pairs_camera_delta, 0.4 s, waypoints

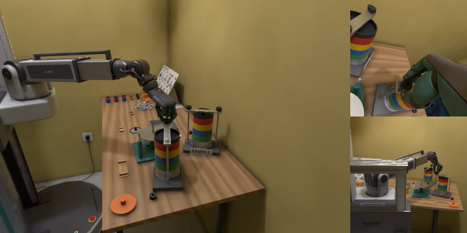R -36 11 861, -1 91 42, 90 19 -38, 20, tips 14 30 121, 24 64 123, 7 66 122, -9 30 73, -16 31 63. Base. Camera 1376, 0 -91 -40

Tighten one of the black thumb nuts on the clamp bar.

position x=+2 y=-1 z=+0 rotation rx=-0.8 ry=+47.3 rz=+20.7 grip=-15 thumb thumb_x=+5 thumb_y=+16 thumb_z=-6 index index_x=-2 index_y=-11 index_z=-2 middle middle_x=+0 middle_y=-7 middle_z=-3 ring ring_x=+0 ring_y=-2 ring_z=-6 little little_x=+0 little_y=-1 little_z=-4 | base forward=+0 left=+0 turn_left=+0.0
